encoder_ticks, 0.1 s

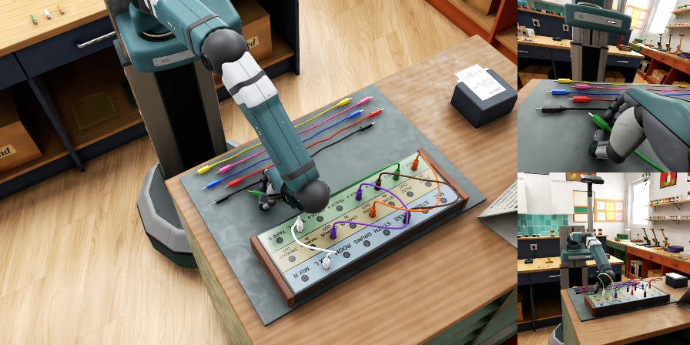R joints -13 78 51 98 -134, 530 72 6, -20 -49 -85, -93 38 0, 13, tips 18 27 106, 17 68 108, 6 43 75. Torso joints 706. Base. Camera 1245 -135 1147, -56 16 -81, 38 92 -7
1902,2939,2630,3162,521,13,18,27,106,17,68,108,6,43,75,706,0,0,2048

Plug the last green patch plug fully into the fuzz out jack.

1902,2941,2628,3162,521,13,17,29,106,18,65,107,6,43,75,706,0,0,2048
